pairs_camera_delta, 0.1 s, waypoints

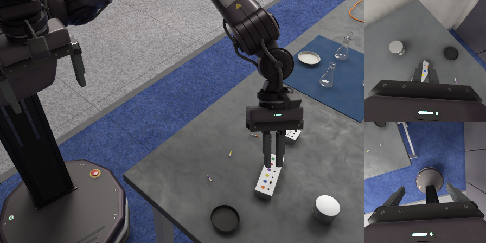R -238 -53 632, 0 69 72, -81 42 -40, 110. L 198 86 766, 4 98 20, -100 5 -5, 14. Camera 715, 0 -69 -72

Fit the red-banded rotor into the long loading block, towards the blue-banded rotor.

R: position x=+0 y=+0 z=+0 rotation rx=+0.0 ry=+0.1 rz=-0.1 | L: position x=+2 y=+7 z=+6 rotation rx=+0.6 ry=-0.2 rz=-0.2
